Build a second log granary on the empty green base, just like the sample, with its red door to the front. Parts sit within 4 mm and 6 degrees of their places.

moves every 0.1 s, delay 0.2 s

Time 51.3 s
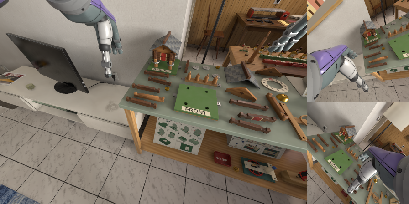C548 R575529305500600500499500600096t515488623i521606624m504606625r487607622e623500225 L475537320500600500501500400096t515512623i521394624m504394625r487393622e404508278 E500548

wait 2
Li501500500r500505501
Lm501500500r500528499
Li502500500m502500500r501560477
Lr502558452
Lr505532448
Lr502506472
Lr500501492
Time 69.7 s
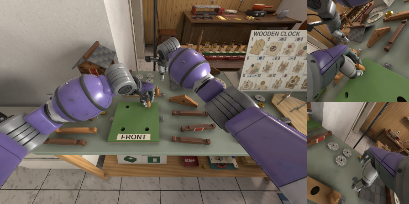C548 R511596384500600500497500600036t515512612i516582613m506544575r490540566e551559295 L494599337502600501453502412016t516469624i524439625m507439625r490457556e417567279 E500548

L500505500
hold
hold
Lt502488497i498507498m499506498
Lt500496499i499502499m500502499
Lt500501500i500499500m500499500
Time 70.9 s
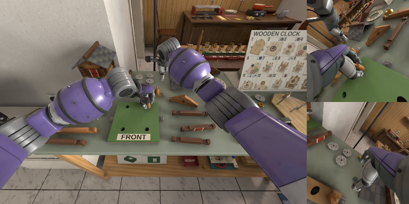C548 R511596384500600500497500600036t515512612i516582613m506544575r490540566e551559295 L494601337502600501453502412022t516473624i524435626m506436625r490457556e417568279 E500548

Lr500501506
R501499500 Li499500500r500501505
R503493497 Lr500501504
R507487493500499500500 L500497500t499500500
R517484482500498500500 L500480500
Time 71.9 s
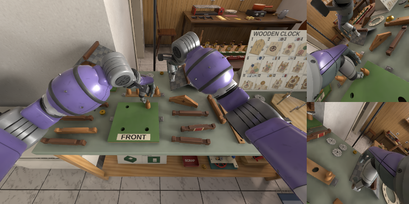C548 R524588371500600501493499600036t515512612i516582613m506544575r490540566e566564291 L494589337502600502453502412030t515476624i523431626m507431625r490460566e417564282 E500548

R541488459499496500500 L478490541
R540489459498496500500 L477494543499500501500e503485509
R540489459498497500500 L479500538
R540488459499497500500 L484505530500500501500
R540488459499497500500 L491509517
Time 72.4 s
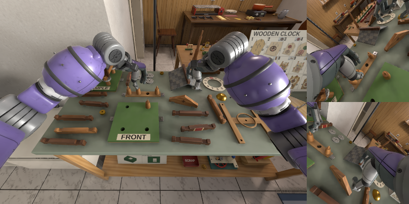C548 R545581349500600501487499599036t515512612i516582613m506544575r490540566e591568277 L484584355501600500453500412032t515477624i523430626m507430625r490460566e418557286 E500548

R538489461499497500500 L497510506
R531491468499497500500 L499508501
R520494478
R511497489
hold
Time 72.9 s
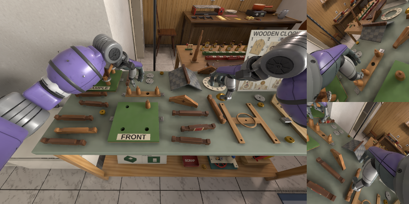C548 R564576329500600501482499598036t515512612i516582613m506544575r490540566e613563256 L481588362500600500453500412032t515477624i523430626m507430625r490460566e420557287 E500548

R500500500499500500500
hold
R500500500
hold
L500501500
L499507500
L499514500
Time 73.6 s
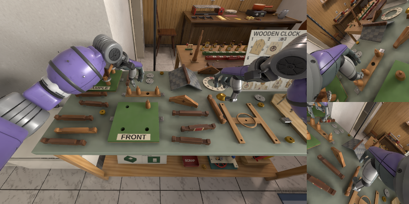C548 R565575328500600500482500598036t515512612i516582613m506544575r490540566e613563255 L481588362500600500453500412032t515477624i523430626m507430625r490460566e420557287 E500548

L499518501
L500520501
L500519500
L500517499t500498500i500504500m500503500
L500514500t500495500i500506500m500505500
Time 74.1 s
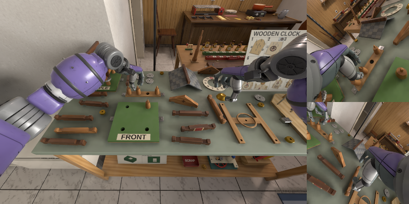C548 R565575328500600500482500598036t515512612i516582613m506544575r490540566e613563255 L480596362500600500453500412032t515477624i523430626m507430625r490460566e420561285 E500548

L500511500i500506500
L500507500t500496500i500506500m500505500
Lt500497500i500506500m500505500
Lt500496500i500506500m500505500
Lt501500500i500502499m500501500
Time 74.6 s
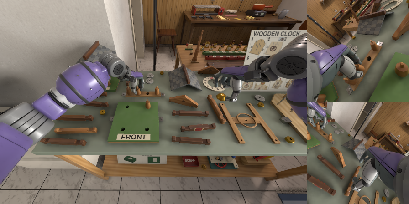C548 R565575328500600500482500598036t515512612i516582613m506544575r490540566e613563255 L480602362500600500453500412020t515472624i524437626m507436625r490460566e420563284 E500548

Lt501493498i499504498m499502498
Lt501486496i499507497m499505497r500500497
Lt502482494i499509497m499507497
Lt502483495r500500497
Li498510497m500507498r500500497
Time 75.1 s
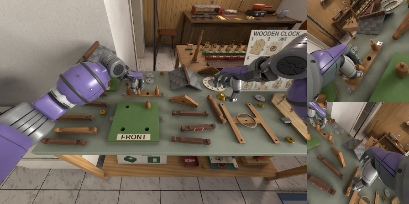C548 R565575328500600500482500598036t515512612i516582613m506544575r490540566e613563255 L480602362500600500453500412016t515470624i524439625m506439624r490460564e420563284 E500548

hold
L500498500r500500497
L500495500
L500489500r500499497
L500484500
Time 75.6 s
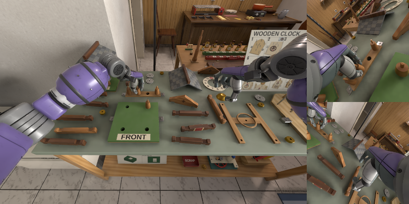C548 R565575328500600500482500598036t515512612i516582613m506544575r490540566e613563255 L480601362500600500453500412016t515470624i524439626m506439625r490460560e420563284 E500548

L500475500
L500470500r500499499e497484506
L500472500
L499479500
L500489500r500499499
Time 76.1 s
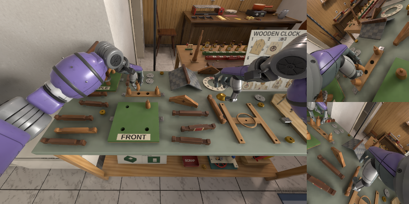C548 R565575328500600500482500598036t515512612i516582613m506544575r490540566e613563255 L480591362500600500453500412016t515470624i524439626m506439625r490458557e420558286 E500548

hold
hold
hold
R510502503500501500500 L502499491
R522504507500503500500 L505497480
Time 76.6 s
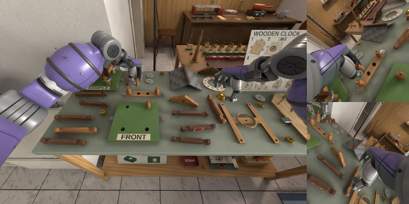C548 R565575328500600500482500598036t515512612i516582613m506544575r490540566e613563255 L480586362500600500453500412016t515470624i524439626m506439625r490457556e419555287 E500548

R537506512500506500500 L509493466501500500500
R546507516500507500500 L512491456
R553509519500508500500 L513491449
R553509519500508500500 L513493448500500501500
R553509519500508499500 L513496448e492503493
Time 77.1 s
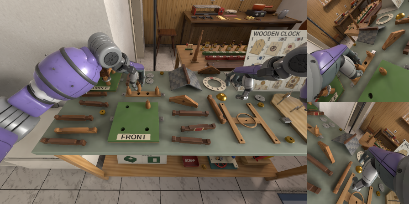C548 R582578334500600500490500600036t515512612i516582613m506544575r490540566e616560251 L484583346500600501453501412015t515470624i524439626m506439625r490457556e415557284 E500548

R553509519501508499500 L513500447500500501500e495504494
R554509519501508499500 L513503447e498507495
R554509519501509500500 L513506448500500500500e502510496
R553509519500509500500 L511511457e504511497
R554510520500508499500 L509516467
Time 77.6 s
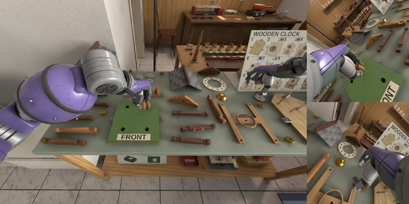C548 R613584346499600500507500600036t515512612i516582613m506544575r490540566e617558251 L492582316499600503453503412015t515470624i524439626m506439625r490457556e411562279 E500548

R552509519501508499500 L505522483
R550511519501508499500 L502527493
R538515514501506499500 L500523499
R526520510500504499500 L499516500
R513519505 L499508500
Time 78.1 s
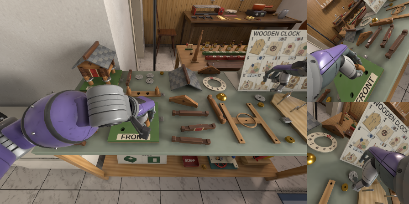C548 R639589355499600500520500598036t515512612i516582613m506544575r490540566e612555262 L495593307499600503453502412015t515470624i524439626m506439625r490457556e412568275 E500548

R504516502 L500503500
R500508501 Li497511496
R499503501
hold
hold
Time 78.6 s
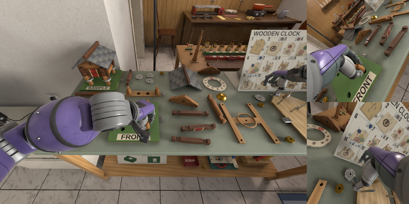C548 R642596356500600500522500598036t515512612i516582613m506544575r490540566e610556265 L495595307499600503453502412016t515470624i523439626m506439625r490457556e411569274 E500548

R500500500
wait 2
L500502500
L500504501
L500506501
L500506500
L500507500
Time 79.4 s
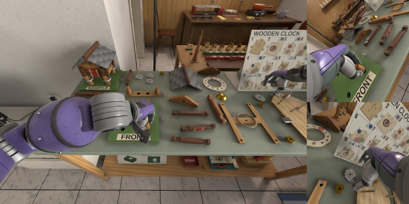C548 R642596356500600500522500598036t515512612i516582613m506544575r490540566e610556265 L495596307499600503453502412016t515470624i523439626m506439625r490457556e411570274 E500548

L500507500
L500507500
L500507500t501484495
L500505500
hold
